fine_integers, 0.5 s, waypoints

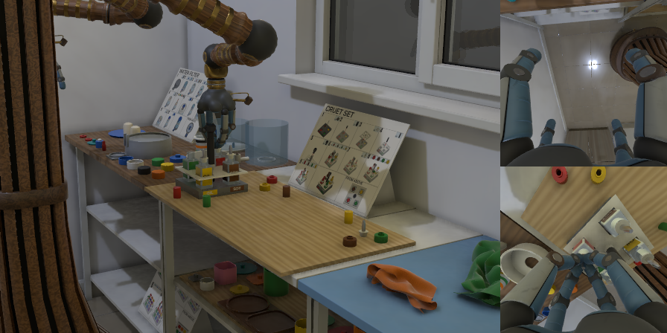R 551 90 153, 0 0 -100, -100 1 0, 5, tips 0 -13 178, 12 -1 179, 0 12 179, -12 0 179. L 111 655 309, 0 0 -100, 66 -75 0, 195, tips 0 110 179, 110 0 179, 0 -110 179, -110 0 179. Base. Camera -548 -2062 698, 48 84 -25, 87 -49 0
55113,8974,15304,22115,-22288,39,467,0,-1256,17833,1248,-53,17871,21,1171,17899,-1204,3,17851,11108,65503,30921,-29369,-11038,5,19540,0,10971,17885,10970,3,17886,-3,-10982,17879,-10981,-1,17880,0,0,0

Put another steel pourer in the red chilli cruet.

55065,8948,15257,22129,-22331,5,1572,0,-1952,17876,1940,-57,17922,20,1867,17946,-1889,4,17894,11083,65415,30987,-29369,-11042,-2,19540,0,10971,17885,10970,3,17886,-4,-10982,17879,-10981,-1,17880,12,-13,-9
